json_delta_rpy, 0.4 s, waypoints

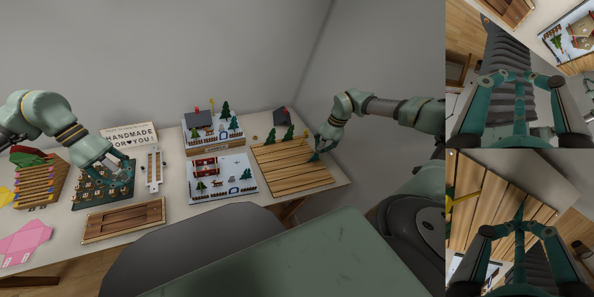R 369 -584 89, -9 1 -100, -99 10 9, 3, tips 0 -11 147, 7 5 147, -8 5 147. L 398 157 244, -43 -36 -83, 86 -44 -25, 14, tips 0 15 147, 13 -7 146, -13 -7 147. Base. Head -20 52. Camera 96 -27 672, 58 -21 -79, -34 -94 0

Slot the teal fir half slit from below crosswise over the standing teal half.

{"right": {"position": {"x": 0.8, "y": 7.4, "z": 44.6}, "rotation": {"roll": -0.1, "pitch": -0.4, "yaw": 5.3}, "grip": 0.00, "thumb": {"thumb_x": 0.0, "thumb_y": 5.8, "thumb_z": -2.3}, "index": {"index_x": -3.1, "index_y": -3.1, "index_z": -2.4}, "middle": {"middle_x": 4.7, "middle_y": -4.4, "middle_z": -2.3}}, "left": {"position": {"x": 0.2, "y": 0.3, "z": -0.1}, "thumb": {"thumb_x": 0.0, "thumb_y": 0.6, "thumb_z": -0.3}, "index": {"index_x": 0.3, "index_y": -0.1, "index_z": 0.2}, "middle": {"middle_x": -0.2, "middle_y": -0.1, "middle_z": 0.2}}, "base": {"forward": 0.0, "left": -0.1, "turn_left": 0.0}}
